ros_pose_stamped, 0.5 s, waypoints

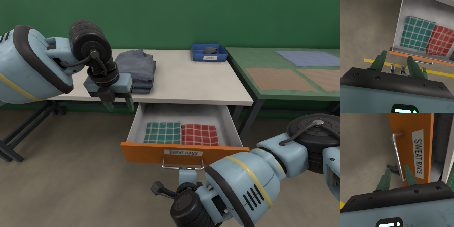R 441 -50 741, 72 -3 -70, 70 -3 72, 36. L 571 160 945, 20 -1 -98, -5 -100 0, 58. Base. Head 0 42. Camera 223 0 1234, 74 0 -67, 0 -100 0
right_pose: {position: {x: 0.4410, y: -0.0501, z: 0.7407}, orientation: {x: 0.664, y: 0.639, z: 0.270, w: 0.279}}
right_gripper: {position: 0.0360}
left_pose: {position: {x: 0.5712, y: 0.1601, z: 0.9455}, orientation: {x: 0.994, y: -0.026, z: 0.102, w: 0.005}}
left_gripper: {position: 0.0575}
base: {forward: 0.0000, left: 0.0000, turn_left: 0.000}
head: {pan: 0.000, tilt: 0.733}

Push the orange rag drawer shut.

left_pose: {position: {x: 0.5603, y: 0.1823, z: 0.9477}, orientation: {x: 0.994, y: -0.026, z: 0.102, w: -0.002}}
left_gripper: {position: 0.0604}
head: {pan: -0.003, tilt: 0.732}
